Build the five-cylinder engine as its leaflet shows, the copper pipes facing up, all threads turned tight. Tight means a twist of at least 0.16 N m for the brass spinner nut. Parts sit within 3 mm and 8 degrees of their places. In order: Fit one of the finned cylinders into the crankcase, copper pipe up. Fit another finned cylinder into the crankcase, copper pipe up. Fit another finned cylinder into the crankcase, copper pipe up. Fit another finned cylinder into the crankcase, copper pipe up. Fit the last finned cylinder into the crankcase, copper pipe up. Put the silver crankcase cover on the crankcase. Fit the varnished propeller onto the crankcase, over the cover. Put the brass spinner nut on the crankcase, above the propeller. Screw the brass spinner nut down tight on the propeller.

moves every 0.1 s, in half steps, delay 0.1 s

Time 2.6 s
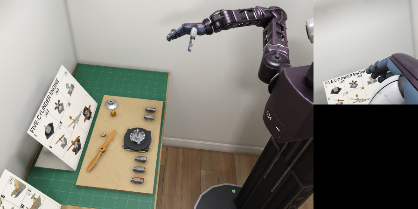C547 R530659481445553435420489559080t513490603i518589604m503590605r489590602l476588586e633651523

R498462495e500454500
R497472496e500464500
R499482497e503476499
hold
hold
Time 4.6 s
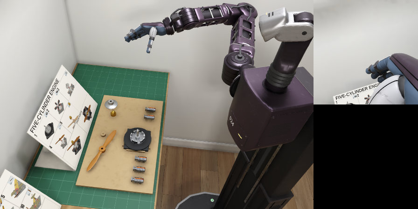C547 R491651464446553435419489558080t513490603i518589604m503590605r489590602l476588586e596643506

hold
hold
hold
hold
hold
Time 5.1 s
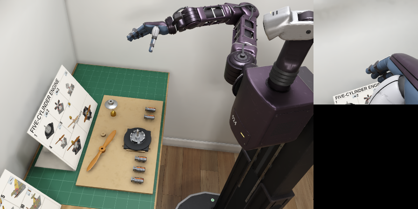C547 R492651464446553435419489558080t513490603i518589604m503590605r489590602l476588586e595643507

hold
hold
hold
hold
hold
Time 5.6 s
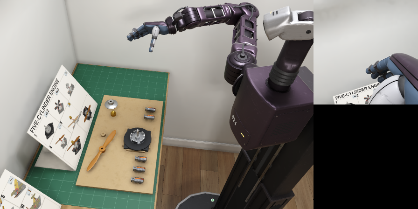C547 R492651465446553435419489558080t513490603i518589604m503590605r489590602l476588586e595643507

Ri501500500r500489501l500497502
Rm501500500r500467495l501480506
Ri502500500m502500500r501448473l505453495
Rr502456458l506448471
Rr502478459l504467461
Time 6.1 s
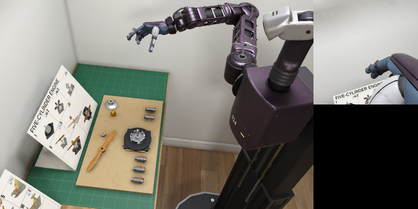C547 R492651465446553435419489558080t513490603i520589604m505590605r491538579l481542582e595643507

Rr501496477
Rr500500492l500500489
Rr500500498
R497504496l501500498
R489514499503498499500
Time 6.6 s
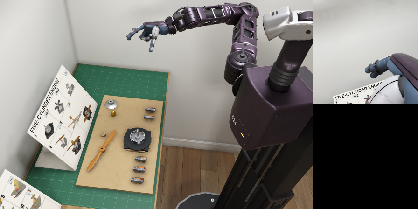C547 R492651465445553435419489558080t513489603i520589604m505590605r492534556l482532553e595644507

R475532500506496497500
R461558501510496494500l500500499
R450586500515492490500l500500499
R445614497521488486500e431516510
R446642491529484484500e422520510
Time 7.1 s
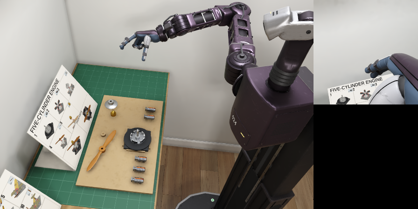C547 R483669466453562437415488552080t513489603i520589604m505590605r492534556l482532551e584645509

R457670483536478483500e413524505
R466678466542464486500e401524498
R467666432550442500500
R472646401552420513500
R489640382554406518500
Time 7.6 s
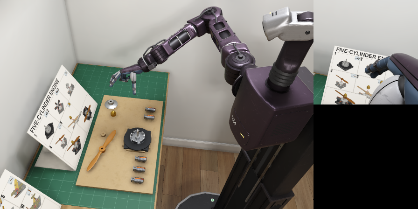C547 R474711454478585452402479507080t513489603i520589604m505590605r492534556l482532551e557652507

R514640382552398517500e375532453
R539638396549394515500e385524444
R555628416545394513500e396524436
R567620439542398511500e410526435
R569604460537406507500e426518439
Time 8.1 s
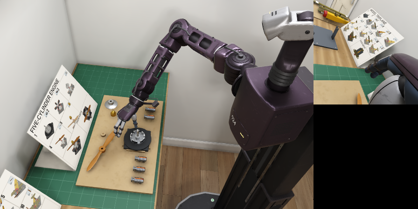C547 R484746431498598481442483420080t513489603i520589604m505590605r492534556l482532551e529660493

R560582478529420505500
R549562490524436502500
R535542499518454501500
R521524500511472501500
hold
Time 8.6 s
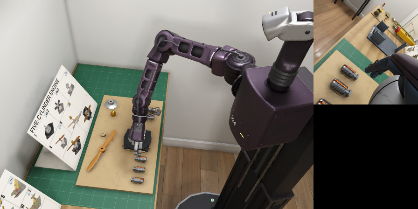C547 R495761429500600500489500401080t513489603i520589604m505590605r492534556l482532551e519662482

hold
R503498499500500500500
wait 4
R502498496
hold
R502498496
hold
hold
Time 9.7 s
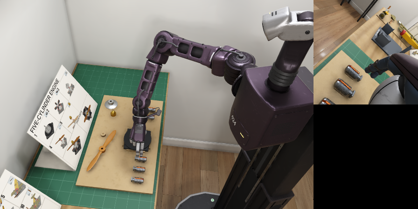C547 R496761429500600500490500400080t513489603i520589604m505590605r492534556l482532551e519662482

R501504498t500511501i500485501m500488500
R501514498t500512501
R504532497t500513501i500487500m500488500
R505548498t500506500i500502500m500497500
R504562500t500511500i500496500m500494499r500500499l500501498
R503568499t500504500i500496500m500495500r500500499l500501499
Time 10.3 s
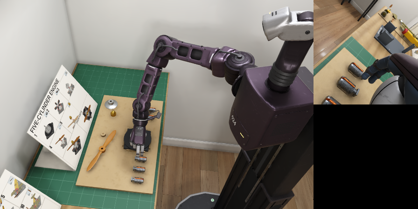C547 R496768429500600500490500400060t513503605i520576606m505577605r492534556l482532551e519671480

R502560496t500503500i500497500m500495500r500499500
R502546496t500505500i500499500m500497500r500500501
R503528499t501518498i500493500m500492499r500500498l500500499
R503514499t500505500i500497500m500497500r500501500l500499500
Rt500495500i500501500m500501501
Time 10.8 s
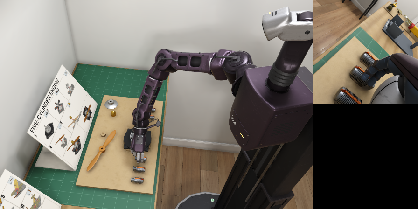C547 R496780429500600500490500400038t513517604i520568606m505568605r492534555l482533549e521680476

R501500498i500503500m500504501r500500501l500500501
hold
hold
hold
R501506498t500506500i500496500m500495500
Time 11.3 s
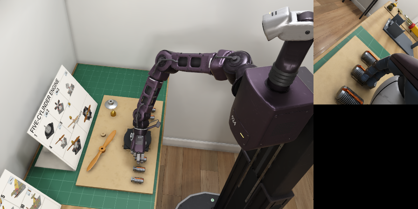C547 R496781429500600500490500400049t513509605i520570606m505571606r492534555l482533550e521681476

R501514498
R503520499t500506500i500496500m500495500
R503522499502502501500t500504500i500495500m500494500
R501520498t500504500i500495500m500494500
R499516497t500504500i500494500m500494500
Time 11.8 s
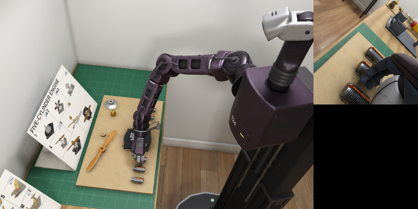C547 R496786429500600500489500401034t513516605i520563606m505562606r492534555l482533550e522685474

Rt500504500i500494500m500494500
Rt500504500i500494500m500494500
Rt500504500i500494500m500494500
Rt500505500i500494500m500494500
Rt500502500i500494500m500496500
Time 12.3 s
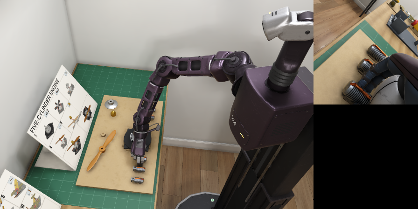C547 R496787429500600500489500401022t513521605i520555606m505555606r492534555l482533550e522686474

Rt500503499i500497499m500497499
Rt500510497i499496498m500495497r500500499l501500499
R502498501t501517495i499494497m500493496r500500497l501500498
R502488501t501519495i499492498m500492497
R503476504i499492498m499492497l501500498
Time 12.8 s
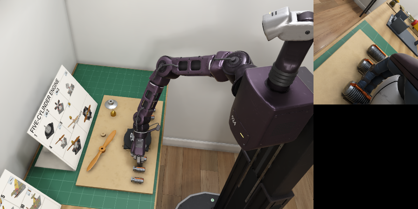C547 R496786429500600500489500401019t513522604i520554605m506554605r492534553l482533549e522685474

R507454517r500500498l501500498
R511438534t502516495m499491496r500500498
R519430561i499491497r500500498l500500498
R526436582
R529460593498500499500r500500498l500500498
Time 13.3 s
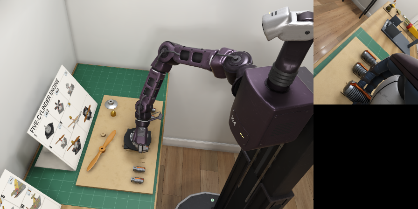C547 R499772441499600501489501401019t513522604i520554605m505553605r492534551l483533546e526671486

R527488588
R521516566
R513530539t501517495m500492497r500501498l500501499
R506528515
R503516504
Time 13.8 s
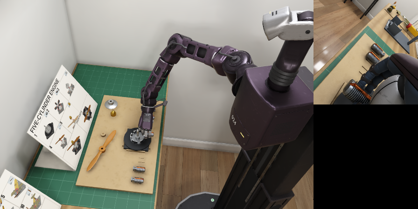C547 R504774456500600500490500401019t513522604i520553605m505553605r492534548l482534544e533673492

R500506500
R501502498t502517495r499501499l500501499
hold
hold
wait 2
R499502497502500501500
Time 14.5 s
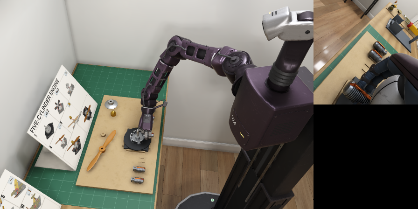C547 R504775456500600500490500401019t513522604i520553605m505553605r491535547l482535543e533674491

R499504497504500502500
R501508498
R501508498
R501510498
R501510498
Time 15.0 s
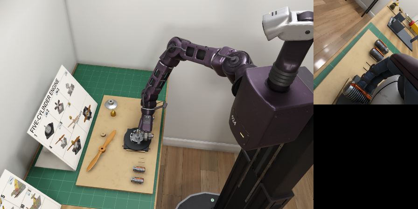C547 R503777456499600501490501401019t513522604i520553605m505553605r491535547l482535543e532675490

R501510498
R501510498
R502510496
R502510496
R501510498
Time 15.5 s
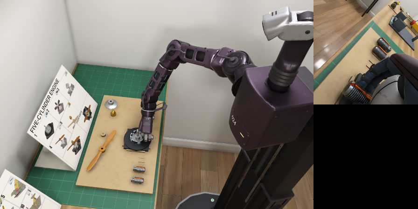C547 R503780455499600501490501401019t513522604i520553605m505553605r491535547l482535543e532678489

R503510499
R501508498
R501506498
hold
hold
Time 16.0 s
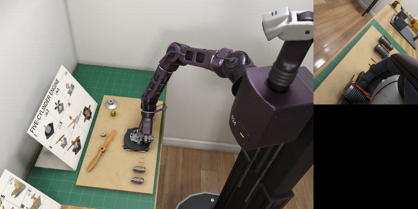C547 R504782456499600501490501401019t513522604i520553605m505553605r491535547l482535543e532679488

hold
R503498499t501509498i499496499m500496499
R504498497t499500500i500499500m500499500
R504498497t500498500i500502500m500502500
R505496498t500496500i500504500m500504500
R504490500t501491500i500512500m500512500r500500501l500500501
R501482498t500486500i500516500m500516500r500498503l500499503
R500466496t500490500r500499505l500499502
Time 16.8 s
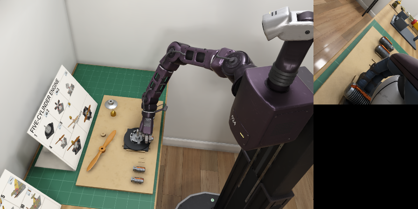C547 R504781456499600501489501401034t513515605i520561606m505561606r491535548l482535543e533678489

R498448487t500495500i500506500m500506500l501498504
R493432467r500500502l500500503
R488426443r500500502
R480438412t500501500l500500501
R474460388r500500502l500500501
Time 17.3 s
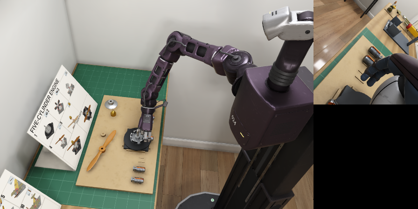C547 R502767448499600501489501401050t513507605i520570606m505571606r491534553l481534548e529666491

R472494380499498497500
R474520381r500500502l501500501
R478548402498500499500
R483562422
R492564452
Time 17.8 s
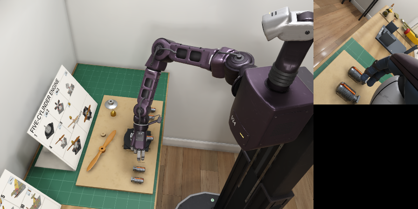C547 R496770420500600501490501400050t513508605i520570606m505571606r491534555l482534549e515673473

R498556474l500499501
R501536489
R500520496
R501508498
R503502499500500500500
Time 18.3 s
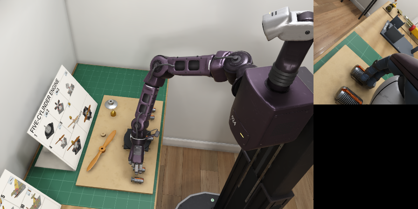C547 R495781415500600500490500400050t513508605i520570606m505571606r491534555l482533550e516682468

hold
R501498498
hold
R501504498t500505500i500496500m500495500
R503510499
R503516499i500496500m500494500
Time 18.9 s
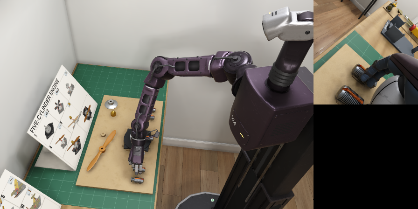C547 R495782415500600500490500400044t513511605i520568606m505567606r491534555l482533550e516683468

R500522500t500504500i500494500m500494500
R500522500t500504500m500494500
R501518498t500504500i500494500m500494500
R503510499t500504500i500493500m500494500
R503504499t499504500i500494500m500494500
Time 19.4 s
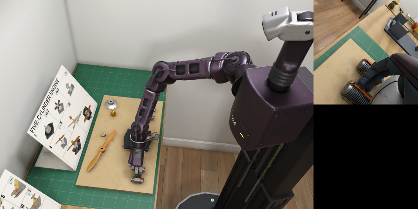C547 R495787415500600500490500400030t513516605i520560606m505558606r491534555l482533550e518687466

R501500498t499505500i500493500m500494500
Rt500505500i500493500m500493500
Rt500505500i500493500m500493500
Rt500504499i499497499m500497498
Rt501511497i499495498m499495497r500500499l500500499
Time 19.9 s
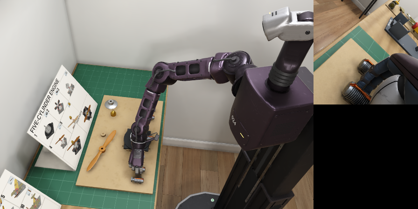C547 R495787415500600500490500400021t512519605i521553606m506552607r491534555l482533550e518687466

Rt502517495i498493497m499493496r500500497l501500498
R500498500t502519495i498492497m499492496
R500492500i498490497m500491496l501501498
R503482504500504500500r500500498l501500498
R502472513500512500500r500500498
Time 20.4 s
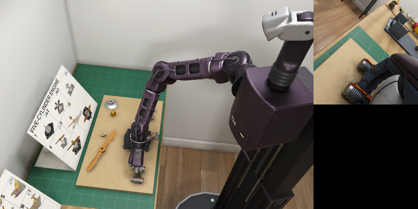C547 R495785416500600500489500401019t513521605i520553606m505552605r492534552l483533547e518686467

R502466526500528500500t501518495i499491497r500500498l500500498
R499464540500548500500
R500466550500566500500r500500498l500500498
R499470556499578502500
R500476559499584502500
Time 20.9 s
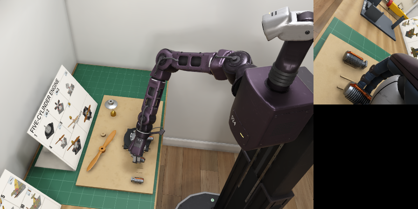C547 R494777426500600500447500415019t512521605i520552606m506552605r492534550l482533545e524680481

R499482561499588502500r500501498l500501499
R498486558500584500500
R497490555502574501500e531502523
R498496546502560501500e520502513
R498502538499542502500r500501499l500501499e514502508
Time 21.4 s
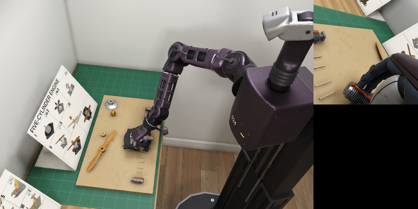C547 R493774441500600500406500467019t512521605i520552606m506552605r492534548l482534544e535680490

R499506527500526500500
R501506514502512501500
R500506504
hold
hold
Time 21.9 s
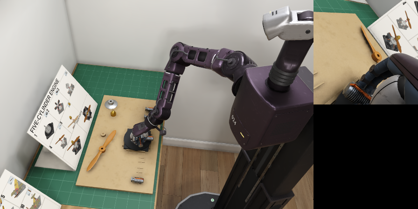C547 R493776445499600501402500479019t512521605i520552606m506552605r492535547l482535543e536681490

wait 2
R500502496497498501500
R497504496
R497506496497498501500
R499506497498498499500
R501506498
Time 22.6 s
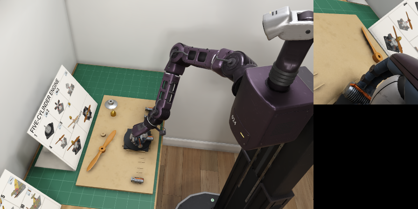C547 R493777445499600499403499478019t512521605i520552606m506552605r492535547l482535543e536682489

R501506498
R501508498
R501510498
R501510498
R499510497
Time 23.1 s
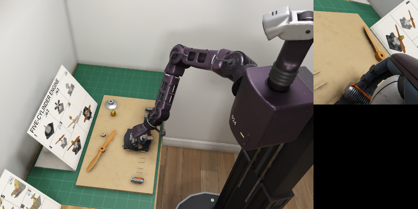C547 R493779445499600499403499477019t512521605i520552606m506552605r492535547l482535543e536684488

R499510497
R501510498
R502510496
R502510496
R501508498
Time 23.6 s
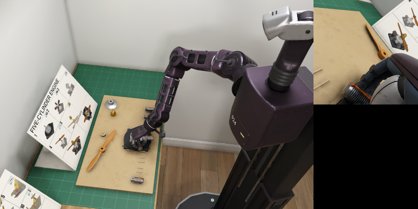C547 R493782444499600499403499477019t512521605i520552606m506552605r492535547l482535543e536686487

R501506498
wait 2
R502500496t502514497i499494498m499494498r500501500
Rt501505499i500498499m500498499
R501500494t500499500i500501500m500501500r500499500
R501498494t500497500i500503500m500503500r500499500
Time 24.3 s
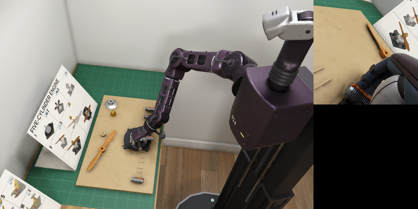C547 R493783444499600499403499477021t512520605i520553605m505553606r492536547l482535543e536686487

R501492494t500495500i500505500m500505500
R501484498t501484499i501519499m500519499r500500503l500500501
R500468500t501488500i500516500m500516500r500499503l500498505
R500452500t501493500r500499506l500499503
R501440498i499503500m500503500l501498503
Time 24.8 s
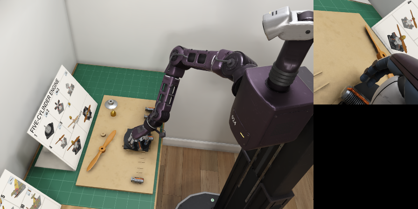C547 R493777444499600499403499477051t512506605i520571605m505570605r492534551l482533546e536682489

R501436498t500502500l501499502
R501446489500496500500r500500502l501499502
R500460479500490500500t500501500r500500502
R500480462500474500500l500500501e484488496
R502496446500458500500l500500501e475494487
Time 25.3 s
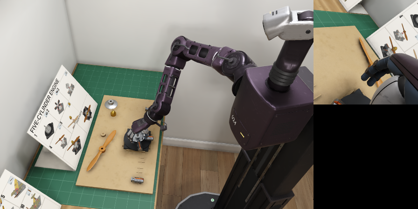C547 R493765440499600499405499469050t512508605i520571605m505571605r492534555l482532549e536675493

R501506432500442500500
R500512425501430498500
R501516419503424499500l500501501
R502520417502422501500
R503524420500424500500
